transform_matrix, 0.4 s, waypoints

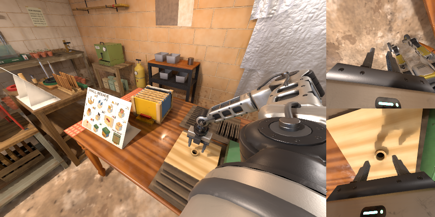R 256 -484 88, 0 0 -100, -97 -23 0, 64. L 410 190 328, 0 0 -100, -63 -77 0, 34. Base. Head -46 36. Camera 101 -63 641, 57 -58 -58, -72 -70 0
right matrix: 0.229 -0.973 0.001 0.256 -0.973 -0.229 -0.002 -0.484 0.002 0.000 -1.000 0.088; gripper: 0.064
left matrix: 0.773 -0.634 0.001 0.410 -0.634 -0.773 -0.002 0.190 0.002 0.001 -1.000 0.328; gripper: 0.034
base: 0.000 0.000 0.000
head: -0.800 0.620

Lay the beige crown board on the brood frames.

right matrix: 0.229 -0.973 0.002 0.258 -0.973 -0.229 -0.003 -0.483 0.004 -0.001 -1.000 0.045
